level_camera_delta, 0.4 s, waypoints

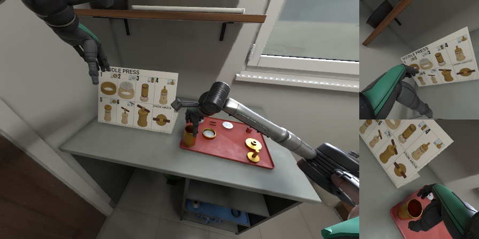R 64 342 378, -1 100 0, -20 0 98, 70, tips 15 3 125, 24 88 125, 6 89 125, -10 40 66, -21 39 59. L -243 133 385, 0 100 0, 21 0 -98, 96, tips 15 12 123, 21 -106 124, 4 -106 125, -13 -107 122, -28 -104 102. Base. Camera 451, 2 63 78, 100 -3 0

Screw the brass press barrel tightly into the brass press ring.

R500532500500499501487t500506500i500491500m500492500r500500500l500500500 L500500500 B500500500
